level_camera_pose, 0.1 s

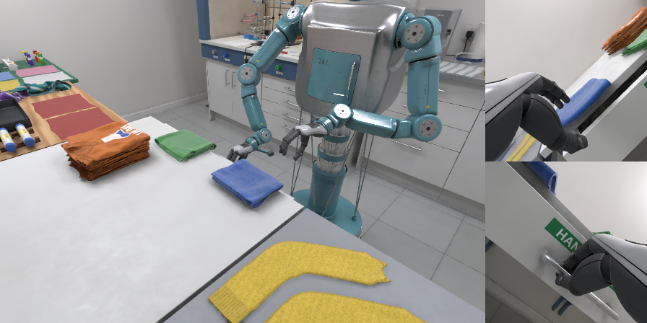R -54 656 959, -48 74 -46, -55 -67 -51, 0, tips 16 44 123, 21 53 125, 6 50 124. L 160 488 812, -50 81 -32, 68 59 43, 62, tips 15 -8 124, 21 -85 125, 4 -85 125. Base. Camera 1364, 0 54 84, 100 0 0
R487664490452574454445433449000t500500500i500500500m500500500 L540622453450581468568559543062t500500500i500500500m500500500 B500500500

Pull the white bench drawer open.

R488664491452575454445433449000t505531483i498478488m499489494 Lm500500501
